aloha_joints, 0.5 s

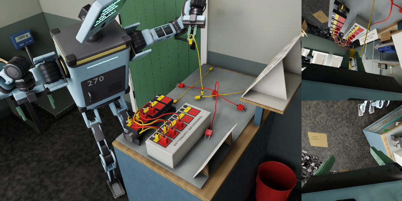R joints 138 77 -79 124 -63 115 -126, 321 -367 310, 0 0 -100, 0 100 0, 110. L joints 149 104 -84 115 129 -88 -27, 331 426 373, 48 -61 -63, 79 62 1, 14. Torso joints 448. Base. Camera 1303 -342 936, -71 36 -60, 52 85 -11
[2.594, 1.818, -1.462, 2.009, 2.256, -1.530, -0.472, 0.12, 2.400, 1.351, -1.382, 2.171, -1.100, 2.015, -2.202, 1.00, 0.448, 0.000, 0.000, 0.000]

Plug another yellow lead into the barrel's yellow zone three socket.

[2.597, 1.523, -1.347, 1.746, 2.288, -1.629, -0.406, 0.00, 2.400, 1.350, -1.382, 2.171, -1.100, 2.015, -2.202, 1.00, 0.448, 0.000, 0.000, -0.001]
